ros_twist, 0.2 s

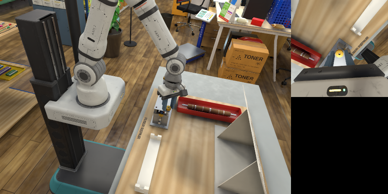R 432 -10 140, 1 0 -100, -77 -63 -1, 32. Base. Camera 439 -695 733, -13 77 -63, 97 23 7

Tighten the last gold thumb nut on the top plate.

twist: {linear: {x: 0.000, y: 0.000, z: 0.000}, angular: {x: 0.00, y: 0.00, z: 1.10}}
gripper: {position: 0.015}
cmd_vel: {linear: {x: 0.000, y: 0.000}, angular: {z: 0.00}}
